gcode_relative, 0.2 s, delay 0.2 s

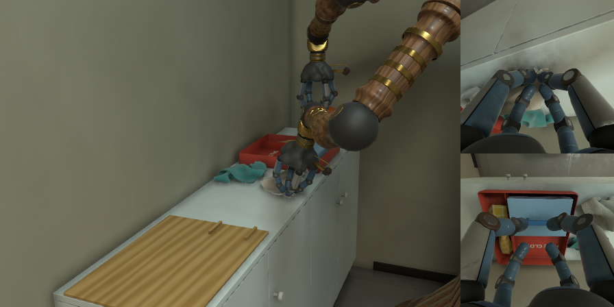R 602 -261 980, 0 0 -100, 70 72 0, 51, tips 0 -35 179, 35 0 179, 0 35 179, -35 0 179. L 588 99 784, 34 -13 -93, -37 89 -26, 14, tips 0 15 178, 16 -1 179, -1 -18 180, -18 0 179. Base. Camera 56 1579 1391, 43 -85 -29, -90 -44 -4

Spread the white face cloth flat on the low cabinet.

T1 G91 G1 X0.0 Y0.0 Z0.0 A0.0 B0.0 C0.0 S50.9
T2 G91 G1 X-0.7 Y0.1 Z-0.1 A0.0 B0.0 C0.0 S0.0
T2 M100 (thumb) 0.0 -2.6 0.6
T2 M100 (index) 2.7 0.7 -0.3
T2 M100 (middle) -0.4 -2.1 0.0
T2 M100 (ring) 1.9 0.0 0.8
